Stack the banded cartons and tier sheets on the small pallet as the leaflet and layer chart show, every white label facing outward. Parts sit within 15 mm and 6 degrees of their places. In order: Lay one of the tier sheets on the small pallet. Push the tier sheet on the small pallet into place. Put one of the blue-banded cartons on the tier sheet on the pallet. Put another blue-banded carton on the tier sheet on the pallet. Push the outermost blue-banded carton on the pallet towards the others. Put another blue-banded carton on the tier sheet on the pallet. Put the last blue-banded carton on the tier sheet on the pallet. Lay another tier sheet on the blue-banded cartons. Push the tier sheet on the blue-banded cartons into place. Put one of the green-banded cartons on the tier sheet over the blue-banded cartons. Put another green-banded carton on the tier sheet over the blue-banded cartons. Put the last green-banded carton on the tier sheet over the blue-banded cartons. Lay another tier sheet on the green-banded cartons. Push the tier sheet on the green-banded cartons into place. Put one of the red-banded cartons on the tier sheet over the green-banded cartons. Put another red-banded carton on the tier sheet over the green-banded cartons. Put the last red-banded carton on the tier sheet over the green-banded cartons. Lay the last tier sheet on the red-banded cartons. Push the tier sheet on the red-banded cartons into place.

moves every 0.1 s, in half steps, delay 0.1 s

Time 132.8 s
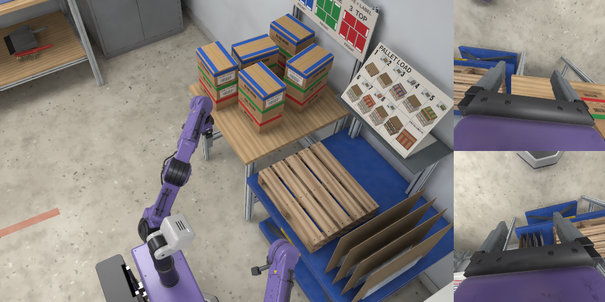C554 R539863372500600500455500589094e516827293 L469875539500600500455500589094e450820457

hold
R500496500 L500496500
R500488500e500490500 L500488500e500490500
R500476500e500476500 L500476500e500476500
R500464500e500462500 L500464500e500462500
R500452500e500452500 L499452498e500452500
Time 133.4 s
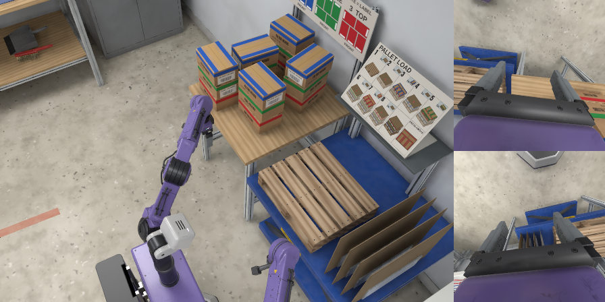C554 R539861372500600500455500589094e516824293 L469872539500600500455500589094e449817457

R500440500e498446501 L500440500e498448501
R500434500e498444501 L500434500e498444501
R499438498e498442501 L500438500e498444501
R499440498e502446499 L500440500e498444501
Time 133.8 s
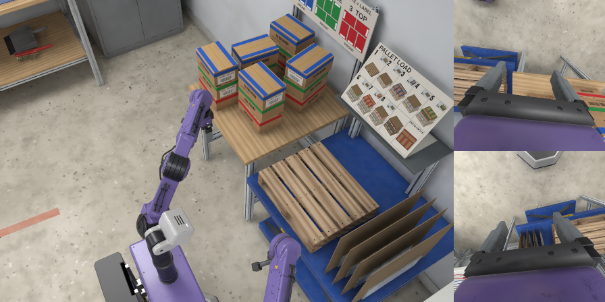C554 R539851372500600500455500589094e515815294 L469863539500600500455500589094e449808457

R500444500e502446499 L500442500e500444500
R500444500e504446500 L500442500e500444500
R500444500e503446501 L500444500e500444500
R500446500e496442500 L500446500e500444500
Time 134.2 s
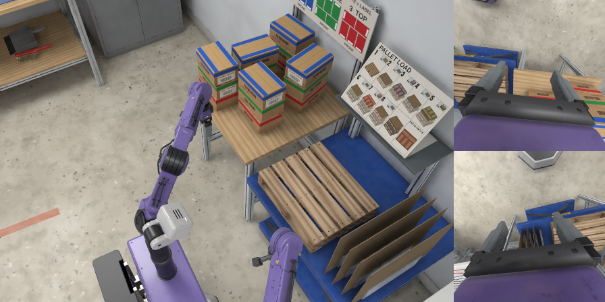C554 R539842372500600500455500589094e516806294 L469853539500600500455500589094e449799457

R500446500e496442500 L500446500e500444500
R500444500e496442500 L500446500e500444500
R500444500e500444500 L500444500e500444500
R500444500e500444500 L500446500e500444500
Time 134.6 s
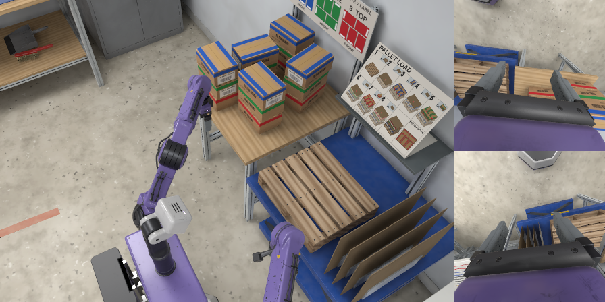C554 R539834372500600500455500589094e515799294 L469845539500600500455500589094e449792457

R500444500e500446500 L500444500e500444500
R500444500e502446499 L500444500e500444500
R500446500e500444500 L500444500e500444500
R500444500e500444500 L500444500e500444500
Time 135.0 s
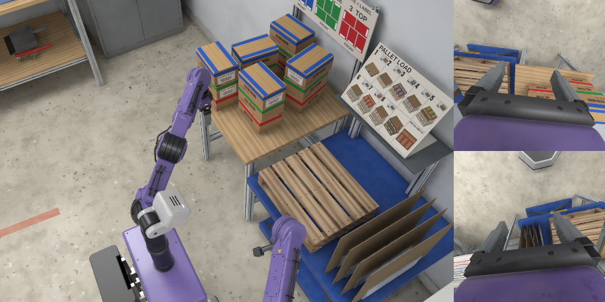C554 R539823372500600500455500589094e515787294 L469835539500600500455500589094e449781457

R500444500e497444499 L500444500e500444500
R499448498e499446498 L499448498e502446499
R500458500e503450497 L499458498e504448498
R500472500e503464497 L500472500e504460498
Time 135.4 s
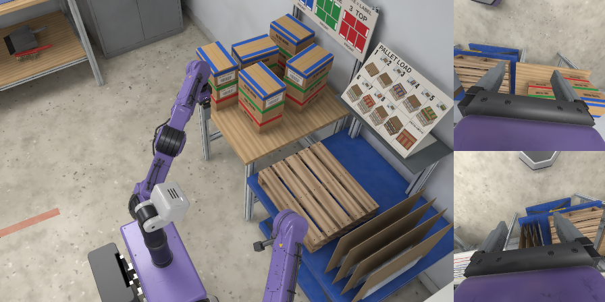C554 R539814372500600500455500589094e515778294 L469826539500600500455500589094e449771457

R500486500
hold
hold
hold
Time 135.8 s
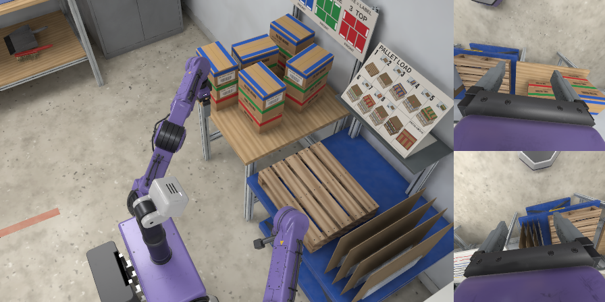C554 R539812372500600500455500589094e516775293 L469823539500600500455500589094e450769457

hold
L499498498 B500500501
B501500508
B504500519
L498500501 B506500534
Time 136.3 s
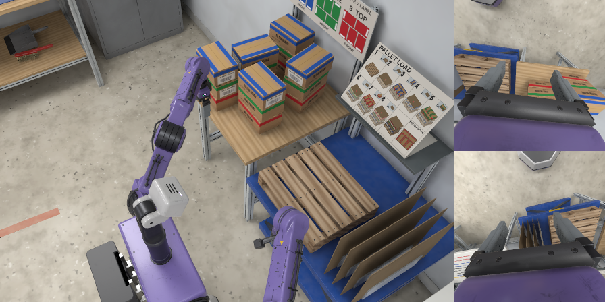C554 R539812373500600500454500589094e518775295 L467823539500600500454500589094e448769457

R500500504 L497502503 B509500547
B511501558
R498498505 L494500502 B513501567
B513501574
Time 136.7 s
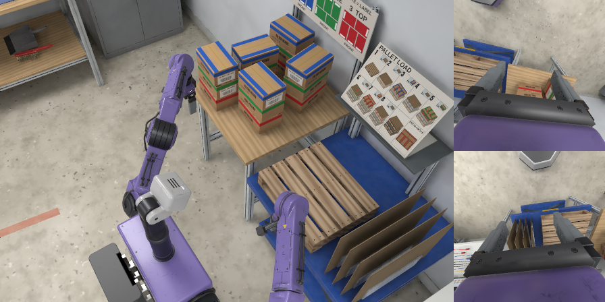C554 R540812387500600500444500583094e527775306 L450823543500600500444500583094e441769460

B514501578
B515501581
B515501581
B515501579
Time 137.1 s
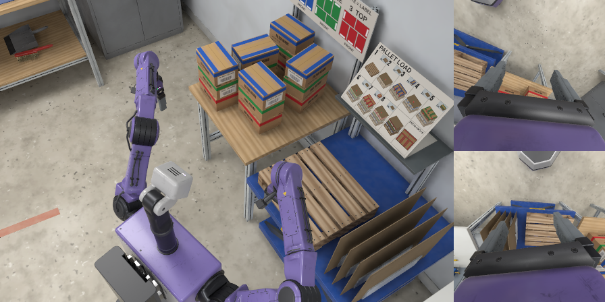C554 R538812417500600500425500567094e546775339 L411823546500600500425500567094e421768463

B514501574
B513501567
B510501557
B508501545
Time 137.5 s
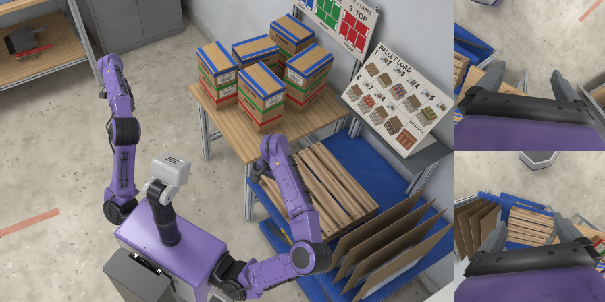C554 R531812438500600500414500552094e553775359 L383823542500600500415500552094e410768462

R501500497 L502498499 B506500533
R503500497 B504500520
R503500497 L504498500
R503500497 L504498500
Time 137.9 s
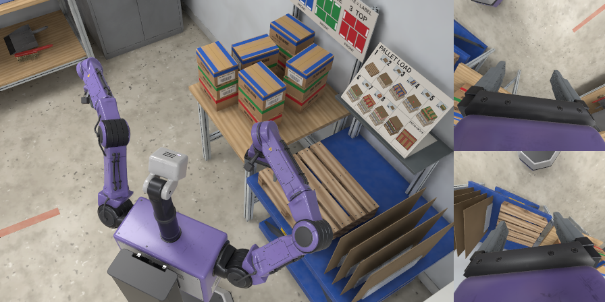C554 R526812449500600500409500542094e556775373 L368823537500600500410500543094e403769461

hold
hold
hold
hold
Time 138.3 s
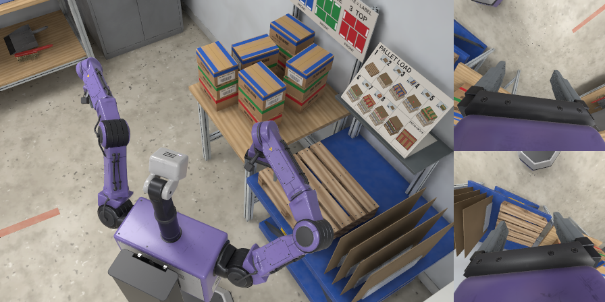C554 R526812449500600500410500543094e556775373 L368823537500600500410500543094e403769461

hold
L505504502501500497500
L515512509501500493500
L527526519505500487500
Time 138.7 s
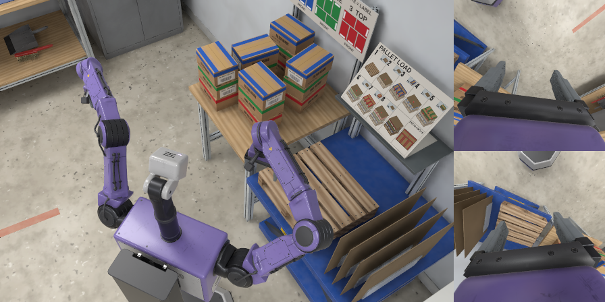C554 R526812449500600500410500543094e556775372 L369823537501600500410500543094e403769461

L542540528507500480500
L560552536510500472500e476504510
L579560543511500463500e468506511
L597562546511498454500e460508512
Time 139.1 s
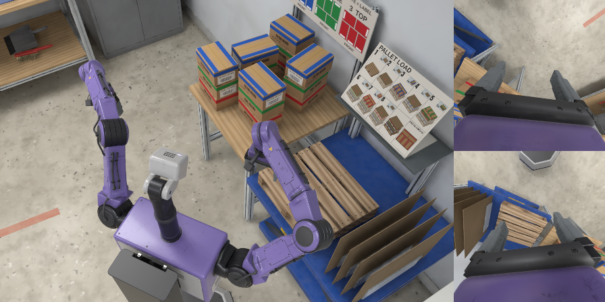C554 R526812449500600500410500543094e556775372 L376830542512599504410510543094e400769462

L614564546511494448500e457510516
L632562540508492440500e449512517
L647556530503490434500e440516516
L662546515496488424500e429520517
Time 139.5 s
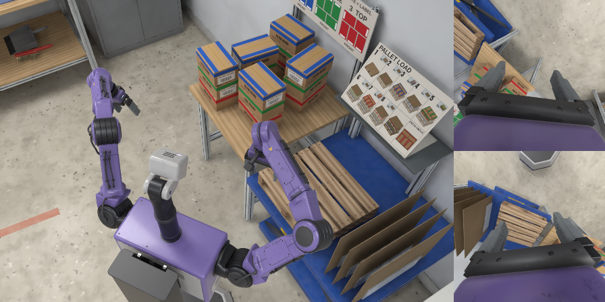C554 R526812449500600500410500543094e556775372 L392840549537593509414530542094e395771465

L672528498488488418500e418528517
L679506482479488413500e409536516
L677486472472486412500e404546518
L669474469462480414500e400558520
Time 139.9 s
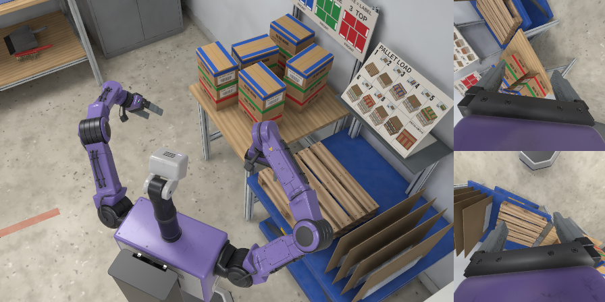C554 R526812449500600500410500543094e556775372 L420846549572569508433566534094e383775468

L656470470452474420500e402572524
L639466475442470429500e402586524
L620452480436466434500e404596518
L594430487433464437500e402604510
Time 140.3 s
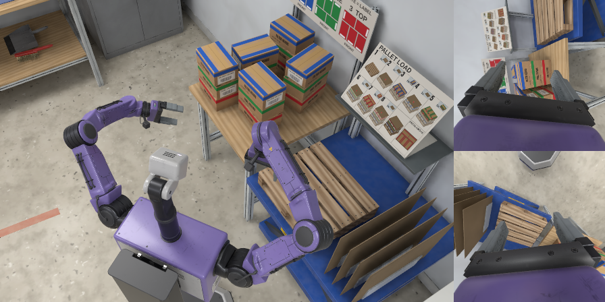C554 R526812449500600500410500543094e556775372 L449842544596528508472596501094e363789473

L564404493431464438500e404610499
L528380499433464437500e405616485
L488360512434460436500e407618469
L448360530437454442500e416612459
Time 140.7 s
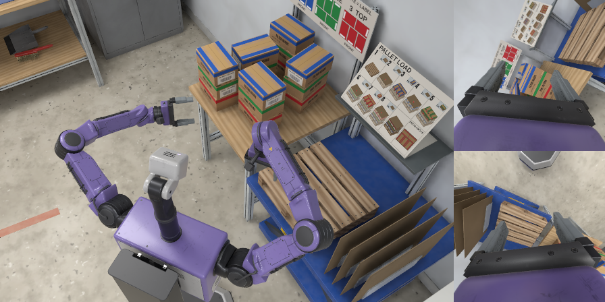C554 R526812449500600500410500543094e556775372 L460829543598502520505594465094e352803473

L422386552438446454500e436590460
L413432567440442471500
L419480571440442486500
L426514566438446496500
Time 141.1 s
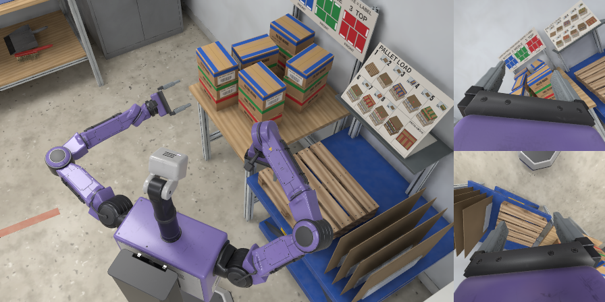C554 R526812449500600500410500543094e556775372 L449809552584490553546567441094e340819466

L427534554434450504500e492508492
L428546536433452506500e493508494
L430554514432456509500e497508497
L433560495432460509500
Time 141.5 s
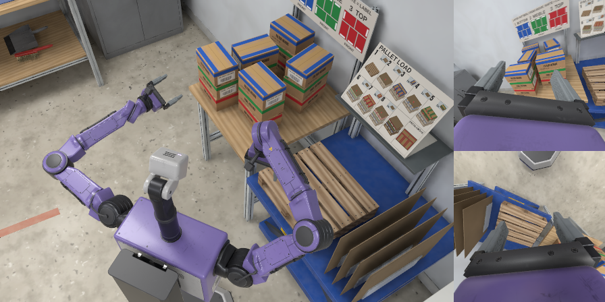C554 R526812449500600500410500543094e556775372 L437814560565515574563544436094e338821465

L437560479434466508500
L442560464434470508500
L446556449436474507500
L452552438436476507500
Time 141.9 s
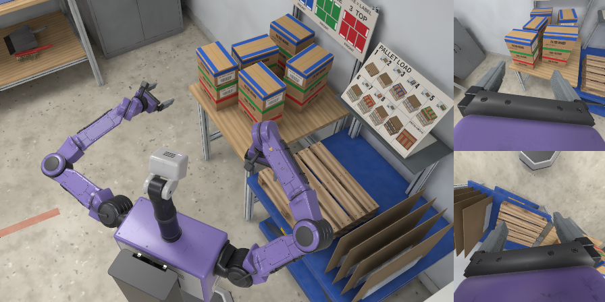C554 R526812449500600500410500543094e556775372 L426824557549546574574522437094e337822463

L457546429438480508500e497504499
L464540424440484508500
L469536420445486508500
L472528418448488506500
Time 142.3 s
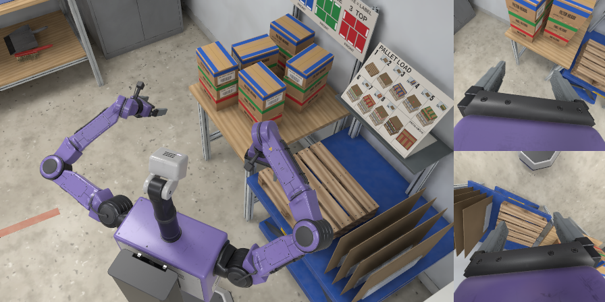C554 R526812449500600500410500543094e556775372 L419831545539570559581504442094e337823463

L475522419453490507500
L479516424457492505500
L483512429460496504500
L486508436465496504500
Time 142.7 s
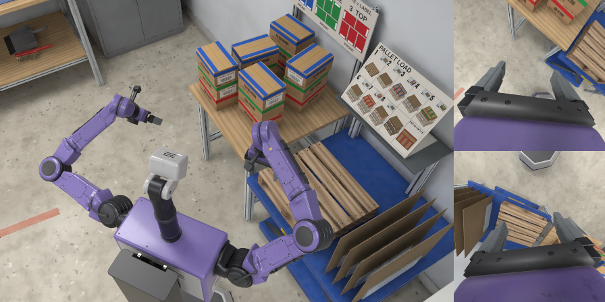C554 R526812449500600500410500543094e556775372 L414835532534585541585491448094e336823462

L488504444469498504500
L492502454476498504500
L494500464481500501500
L496500476486500502500
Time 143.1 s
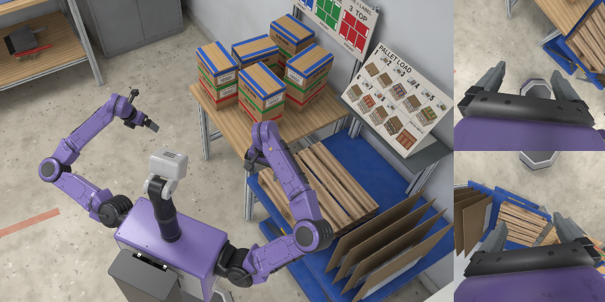C554 R526812449500600500410500543094e556775372 L412835524532590528586485451094e336823461

L498500486
hold
hold
hold
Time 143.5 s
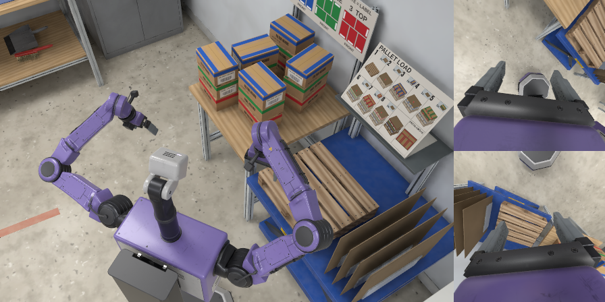C554 R526812449500600500410500543094e556775372 L412835520531592522586482452094e336823461

L499500498
R501500502500502500500
R506500504502506499500
R513498510504514500500
R522498517509526501500e513512501
